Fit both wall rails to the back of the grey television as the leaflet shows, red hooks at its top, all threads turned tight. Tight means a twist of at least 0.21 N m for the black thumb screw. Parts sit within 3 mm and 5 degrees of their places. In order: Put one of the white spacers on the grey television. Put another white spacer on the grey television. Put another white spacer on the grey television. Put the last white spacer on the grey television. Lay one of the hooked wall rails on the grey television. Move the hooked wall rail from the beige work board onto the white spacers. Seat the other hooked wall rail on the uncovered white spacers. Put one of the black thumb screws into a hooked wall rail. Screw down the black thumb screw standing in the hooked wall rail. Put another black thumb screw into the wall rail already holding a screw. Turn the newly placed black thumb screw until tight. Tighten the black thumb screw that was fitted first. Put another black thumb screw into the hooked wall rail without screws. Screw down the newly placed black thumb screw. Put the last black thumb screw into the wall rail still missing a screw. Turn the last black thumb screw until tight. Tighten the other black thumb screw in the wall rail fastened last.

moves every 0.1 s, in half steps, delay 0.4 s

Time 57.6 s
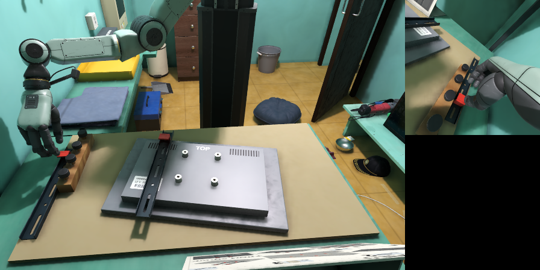C540 R391628393500600500505500400036t519529648i531584650m508584650r487549580e457571469

hold
R500506500
R500514500
R501520499
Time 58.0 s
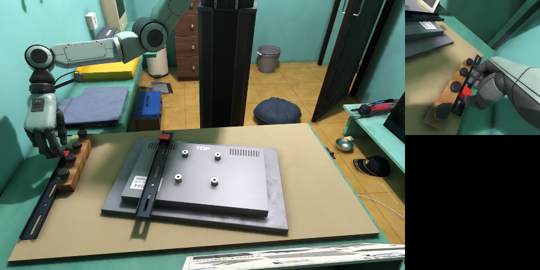C540 R391632396500600500506500400036t519529648i531584650m508584650r487549580e457572471

R501522499
R501520499
R500516500t501501500m500498499
R500512500t501504501i500496501m500494500
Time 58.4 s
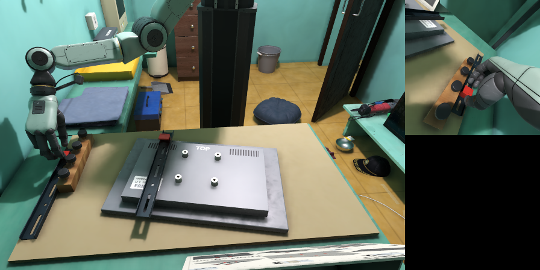C540 R391634396500600500506500400036t519529648i531584650m508584650r487549580e457572471

R500508500t500504500m500495500
Rt500505500i499495500m500495500
Rt500505500i499494500m500495500
Ri500494500m500495500
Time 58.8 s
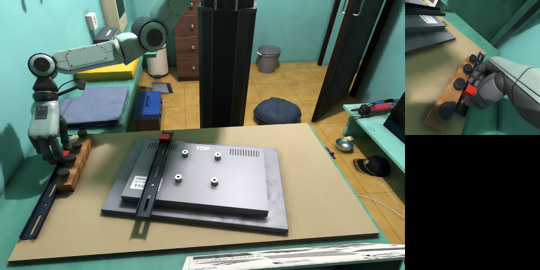C540 R391639396500600500506500400035t519529648i531584650m508583650r487549580e456571471

Rt500499500i500494500m500501500
Rt500507498i500496498m499497498r500500499
Rt502521494i499491497m499490496r500500497
Rt503533488i498486495m499485494r500500496
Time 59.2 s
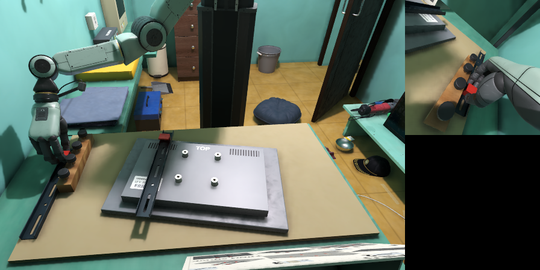C540 R391639396500600500506500400023t520535649i530577650m509577650r487549580e456571470

R500492500t504535486i497483494m499484493r500500496
R500482500i497482494m499483493r500500497
R500468500t505529489i497480493r500500497
R500458500i497479492m500487494r500500497
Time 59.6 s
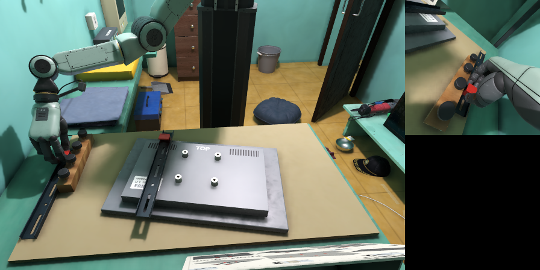C540 R391640396500600500506500400019t520537648i531575650m508575650r487549578e456571471

R500450500r500501497
R501450501r500501497
R500460500
R501474499t508526489i497479492m499493497r500501497
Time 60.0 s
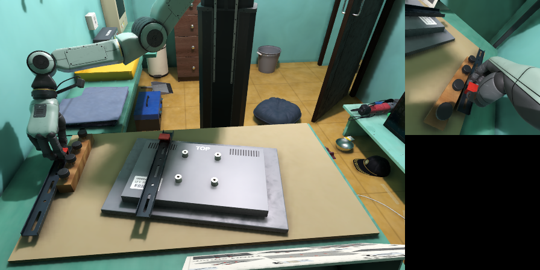C540 R391635396500600501506501400012t518542647i531576650m508571649r487549574e457572471

R501486499
hold
R500496500497500500500t510526489r500501499
hold
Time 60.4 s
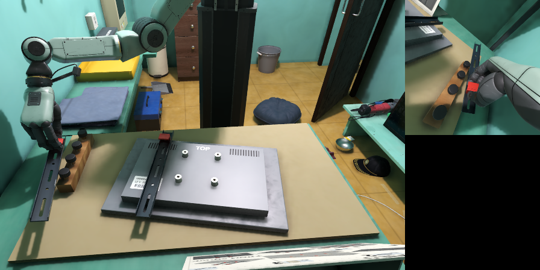C540 R391626396500600501506501400008t516544647i531575650m509567647r487550570e457572471

hold
R500488503
R501480501
R500472500
R500470500t511526489i495479492
